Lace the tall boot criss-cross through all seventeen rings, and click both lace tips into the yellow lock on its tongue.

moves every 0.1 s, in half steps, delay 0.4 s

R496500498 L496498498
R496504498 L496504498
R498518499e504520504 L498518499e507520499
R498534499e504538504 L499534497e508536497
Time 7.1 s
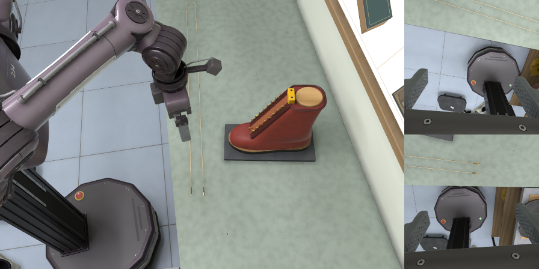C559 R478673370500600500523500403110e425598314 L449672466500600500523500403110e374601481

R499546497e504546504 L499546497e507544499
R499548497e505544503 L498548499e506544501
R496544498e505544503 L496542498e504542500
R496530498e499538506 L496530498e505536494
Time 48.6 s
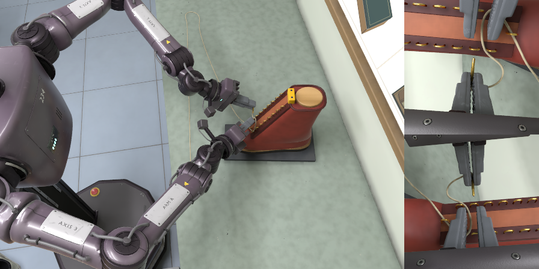C559 R523740408560531574549413497012e448686296 L527740423587549493451587503003e425676489

R502498501 L511506496e514502485
R504498502 L505502494e513498487
R504498504 L501500489
R506498505 L497498487
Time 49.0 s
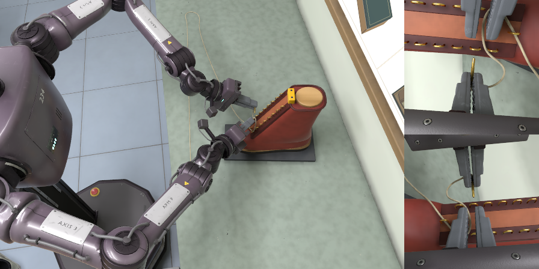C559 R523740408560531574549413497009e448686296 L529741423587549493451587503003e426676489

R506502505e506498519 L496498487
R505502507 L496498485
R507500508 L497498483
R504502504 L497498483
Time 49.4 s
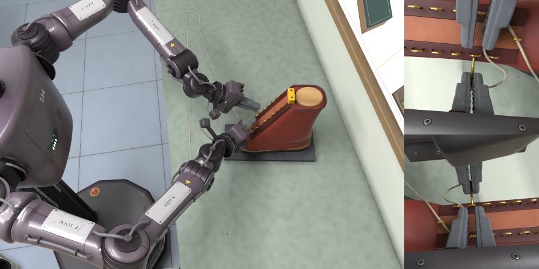C559 R525740409559531574549413497009e449686297 L530742422587549493451587503003e428676487

R504502502 L496498485
R503500504 L497498487
R501500503
hold
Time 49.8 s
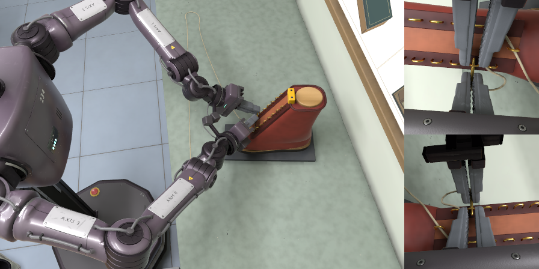C559 R527741411559531574549413497009e450686300 L530742418587549493451587503003e429676485

R498498499
R498498499500500500491
hold
hold
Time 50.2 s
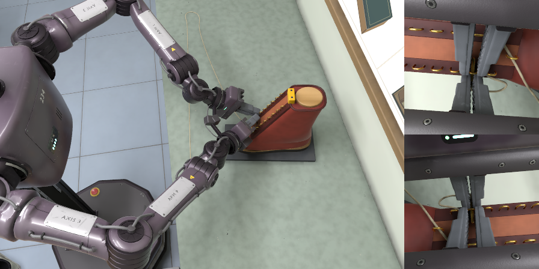C559 R528742412559531574549413497009e450687302 L530742417587549493451587503003e431677484

hold
hold
hold
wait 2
L498498499501500498510
